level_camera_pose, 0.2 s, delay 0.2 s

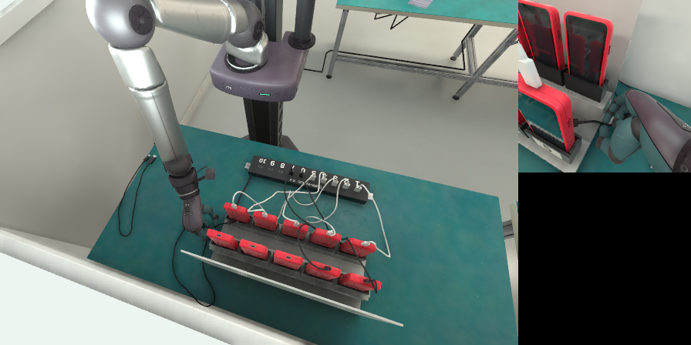R -174 724 175, 44 88 -17, -19 -9 -98, 0, tips 17 36 106, 19 55 108, 6 43 74, -10 40 66, -22 39 60. Base. Camera 754, -5 89 45, 100 6 0
R456681294544588483481491402000t500500500i500500500m500500500r500500500l500500500 B500500500

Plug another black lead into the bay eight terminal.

Rt500505500i501493498
